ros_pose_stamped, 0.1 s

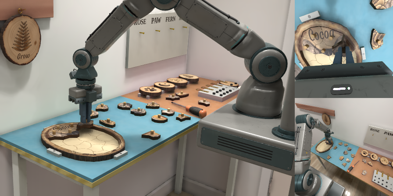R 595 242 831, -1 -1 -100, -22 -98 1, 9. Base. Camera -276 1208 1331, 51 -80 -30, -83 -55 6
pose: {position: {x: 0.5947, y: 0.2424, z: 0.8312}, orientation: {x: 0.994, y: -0.109, z: -0.003, w: 0.003}}
gripper: {position: 0.0095}
base: {forward: 0.0000, left: 0.0000, turn_left: 0.000}

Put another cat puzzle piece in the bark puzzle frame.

pose: {position: {x: 0.5939, y: 0.2446, z: 0.8270}, orientation: {x: 0.994, y: -0.113, z: -0.003, w: 0.002}}
gripper: {position: 0.0004}
base: {forward: -0.0001, left: 0.0000, turn_left: 0.000}
